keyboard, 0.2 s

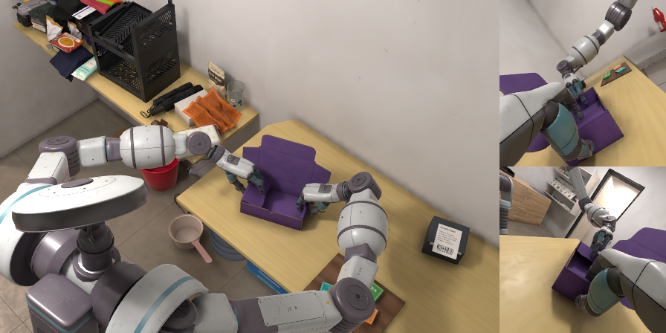R 236 1549 1085, -23 96 13, -91 -26 32, 0, tips 21 42 153, 25 68 153, 9 57 76. L 57 1529 1149, 44 89 -12, -84 45 31, 32, tips 21 -19 153, 22 -90 154, 9 -54 90. Base. Camera 2486, 2 77 63, 100 -3 0

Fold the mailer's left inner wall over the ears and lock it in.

R> x1 L> a1 f3 i2 j6 x17
